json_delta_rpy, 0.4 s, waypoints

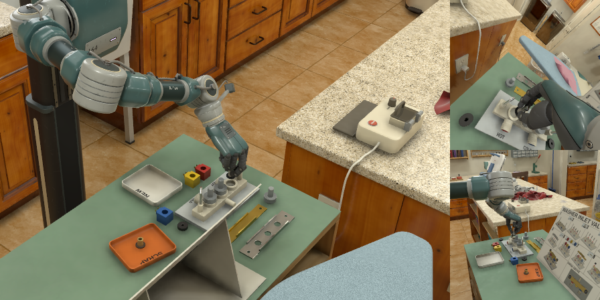R 539 31 941, -1 0 -100, 100 -3 -1, 5, tips 15 36 124, 24 54 125, 6 57 125, -10 42 58, -22 41 53. Base. Camera 1312 -1154 2045, -45 67 -59, 81 59 5

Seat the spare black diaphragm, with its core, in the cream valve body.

{"arm": {"position": {"x": 0.1, "y": -0.3, "z": -15.5}, "rotation": {"roll": 0.5, "pitch": -0.6, "yaw": 0.9}, "grip": 0.00, "thumb": {"thumb_x": 1.0, "thumb_y": 5.5, "thumb_z": -2.0}, "index": {"index_x": -0.9, "index_y": -3.7, "index_z": -0.8}, "middle": {"middle_x": -0.3, "middle_y": -2.9, "middle_z": -1.7}, "ring": {"ring_x": -0.1, "ring_y": 0.0, "ring_z": 0.3}, "little": {"little_x": 0.5, "little_y": 0.0, "little_z": 0.7}}}
